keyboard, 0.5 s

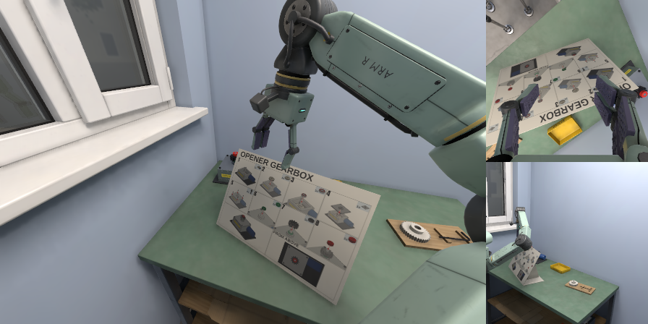R 71 190 361, -13 99 10, -56 -15 81, 83. Base. Camera 535, 0 51 86, 100 0 0

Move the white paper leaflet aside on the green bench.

> d61 f12 w24 k14 e31 j16 x42
